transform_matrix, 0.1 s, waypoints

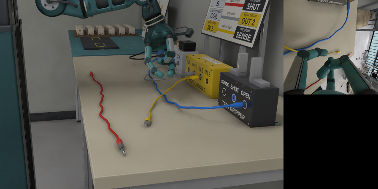R 349 -154 922, 2 -64 -77, -63 -61 49, 22, tips 0 -17 145, -19 -11 99, -17 10 152. Base. Camera 65 -1067 1145, 21 93 -29, 98 -22 1
matrix: 0.780 -0.626 0.023 0.349 -0.469 -0.608 -0.640 -0.154 0.415 0.488 -0.768 0.922; gripper: 0.022; thumb: 0.000 -0.017 0.145; index: -0.019 -0.011 0.099; middle: -0.017 0.010 0.152
base: 0.000 0.000 0.000

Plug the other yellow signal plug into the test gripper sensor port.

matrix: 0.713 -0.699 -0.046 0.340 -0.552 -0.520 -0.651 -0.167 0.431 0.490 -0.758 0.920; gripper: 0.024; thumb: 0.000 -0.018 0.146; index: -0.018 -0.011 0.099; middle: -0.018 0.010 0.152
